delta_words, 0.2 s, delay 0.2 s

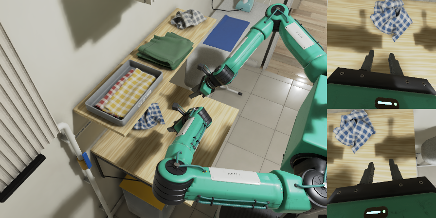R 142 974 914, -58 79 21, 34 0 94, 38. L 37 974 706, -48 78 39, 64 1 77, 38. Base. Camera 1110, -1 77 64, 100 1 0

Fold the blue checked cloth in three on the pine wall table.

R right 1 down 1 away 9 ccw 1 L right 4 down 5 away 23 ccw 4 B500500500
